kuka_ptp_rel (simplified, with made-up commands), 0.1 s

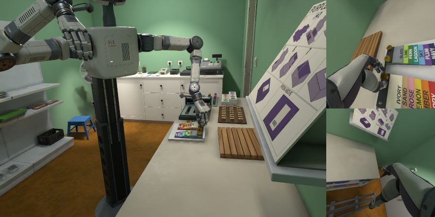R joints 73 72 -37 124 -101 99 -136, 457 -326 523, 0 0 -100, 100 0 0, 96, tips 15 -12 123, 21 106 124, 4 106 125, -13 107 122, -28 104 102. L joints 83 72 -145 108 -23 -22 112, 395 372 62, 0 -1 -100, -96 27 0, 30, tips 15 -24 124, 24 -69 125, 6 -69 125, -10 -40 66, -22 -39 59. Torso joints 915. Base. Camera 1233 -605 559, -74 60 -29, 64 77 -5

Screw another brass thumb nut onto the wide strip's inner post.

R: PTP_REL {A1 0.12, A2 -0.13, A3 0.00, A4 -0.23, A5 0.01, A6 0.13, A7 -0.14}
L: PTP_REL {A1 -6.59, A2 -0.39, A3 7.86, A4 2.12, A5 7.45, A6 -9.86, A7 1.48}
L: GRIP(29.6)
SET_torso({t1 -1.1})
